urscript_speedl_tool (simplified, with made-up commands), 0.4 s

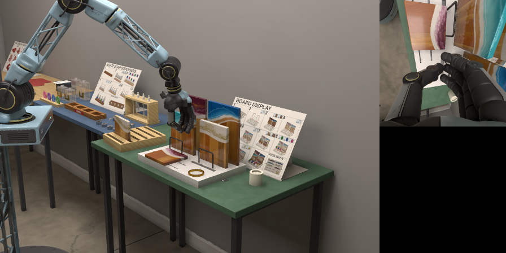R -36 619 2020, 16 97 18, 76 -24 61, 0, tips 0 -9 175, 30 4 177, 0 11 179, -30 4 177. Base. Camera 812, 0 29 96, 100 0 0

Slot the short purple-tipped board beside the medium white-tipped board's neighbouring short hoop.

speedl(in_tool([0.026, -0.005, 0.011, 0.02, 0.02, -0.14]), a=5)
rq_move(255)
set_thumb([0.000, 0.000, 0.000])
set_index([0.000, 0.000, 0.000])
set_middle([0.000, 0.000, 0.000])
set_ring([0.000, 0.000, 0.000])
set_base([0.000, 0.000, 0.000])
